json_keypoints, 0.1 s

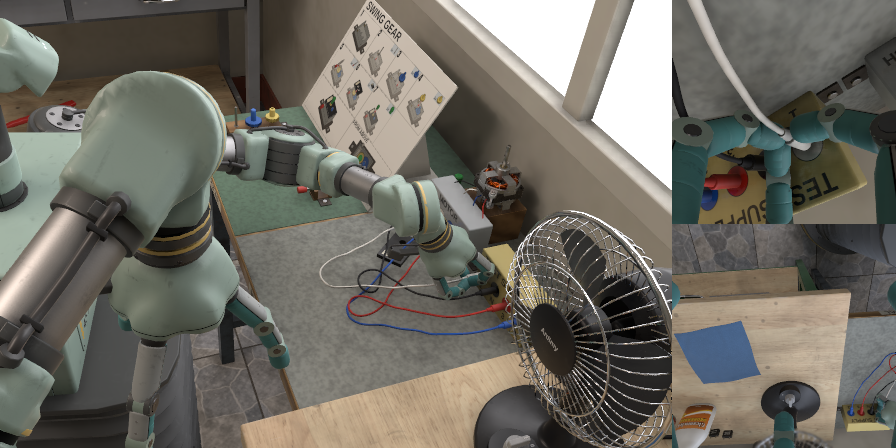R 258 -301 396, -1 0 -100, 34 94 0, 142, tips 0 -82 147, 71 41 147, -71 41 147. L 694 147 35, 56 14 -82, -16 99 6, 3, tips 0 13 133, 4 -5 133, -5 -8 132. Camera 314 -678 881, 13 75 -65, 99 -11 7
{"right": {"points": [258.8, -301.7, 516.4, 230.2, -377.6, 396.4, 285.7, -225.3, 396.3], "thumb": [0.0, -81.8, 146.7], "index": [70.7, 40.8, 146.7], "middle": [-70.7, 40.8, 146.7]}, "left": {"points": [627.2, 130.9, 133.4, 692.1, 158.8, 35.7, 695.8, 135.8, 34.4], "thumb": [0.0, 13.4, 133.0], "index": [4.0, -5.3, 132.6], "middle": [-4.6, -7.8, 132.1]}}

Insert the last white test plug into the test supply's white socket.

{"right": {"points": [259.2, -301.8, 516.1, 230.5, -377.7, 396.1, 286.0, -225.3, 396.1]}, "left": {"points": [630.5, 127.6, 134.2, 696.9, 171.4, 41.7, 706.7, 127.9, 38.9], "thumb": [0.0, -12.9, 110.6], "index": [-23.0, 13.1, 97.1], "middle": [19.0, 11.2, 99.1]}}
